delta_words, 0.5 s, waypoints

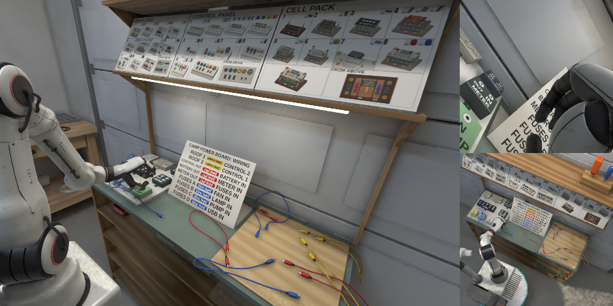R -339 538 842, 57 76 32, 29 -55 79, 9, tips 24 45 154, 25 89 157, 9 61 105, -14 57 94, -30 56 85. Base. Camera 662, 3 40 91, 100 -6 0

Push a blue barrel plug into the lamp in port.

R right 38 down 16 near 85 tipnear 29 cw 20 tipleft 2 open 1t500500500i500499499m500500500r500500499l500500499 B500500500
